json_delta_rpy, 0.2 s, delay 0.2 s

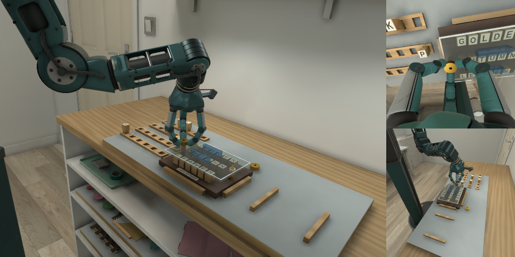R 295 -331 85, -1 0 -100, -96 -27 1, 21, tips 0 -19 152, 16 9 152, -17 10 153. Base. Camera -396 -437 402, 92 11 -37, 14 -99 6

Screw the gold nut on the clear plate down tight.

{"arm": {"position": {"x": -0.3, "y": 0.9, "z": -0.8}, "rotation": {"roll": 0.0, "pitch": -0.1, "yaw": -23.7}, "grip": 0.05, "thumb": {"thumb_x": 0.0, "thumb_y": -5.7, "thumb_z": 2.1}, "index": {"index_x": 7.3, "index_y": 4.0, "index_z": 4.0}, "middle": {"middle_x": -9.9, "middle_y": 5.4, "middle_z": 5.6}}}
